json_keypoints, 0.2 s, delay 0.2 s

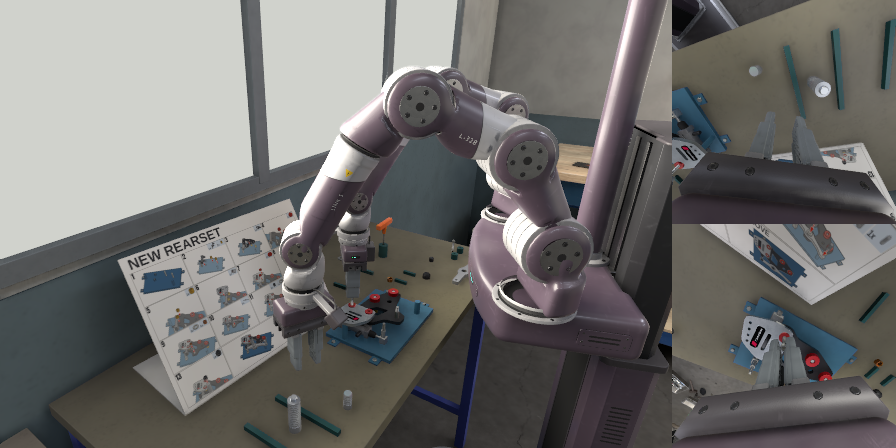R 400 34 99, -1 2 -100, 32 -95 -2, 9. L 432 277 101, 0 0 -100, 73 68 0, 27. Base. Camera 228 864 623, 23 -89 -39, -97 -25 0
{"right": {"points": [401.0, 31.8, 219.1, 395.4, 47.4, 99.4, 404.6, 20.0, 98.9]}, "left": {"points": [432.5, 277.6, 220.8, 449.5, 293.0, 100.7, 415.5, 261.2, 100.9]}, "base": [0.0, 0.0, 0.000]}

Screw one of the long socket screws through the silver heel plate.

{"right": {"points": [399.7, 31.9, 209.9, 396.4, 43.0, 90.0, 402.8, 24.1, 89.8]}, "left": {"points": [432.6, 277.7, 220.7, 449.5, 293.2, 100.6, 415.5, 261.4, 100.8]}}
